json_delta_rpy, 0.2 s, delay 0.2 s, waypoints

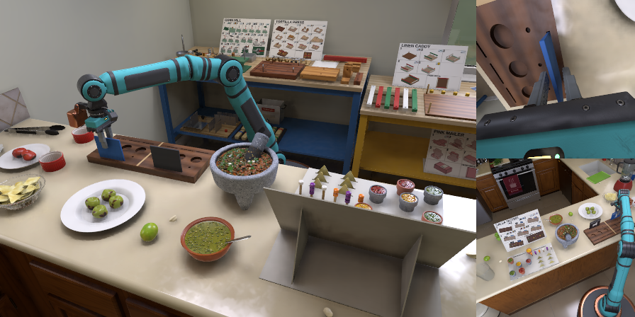R 822 -196 101, 0 0 -100, 93 37 0, 25. Base. Camera 1301 983 738, -60 -59 -54, -68 73 -5

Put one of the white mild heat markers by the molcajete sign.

{"arm": {"position": {"x": -8.8, "y": 36.5, "z": 75.8}, "rotation": {"roll": 0.0, "pitch": -0.1, "yaw": -0.5}}, "base": {"forward": -0.4, "left": -0.2, "turn_left": 0.0}}
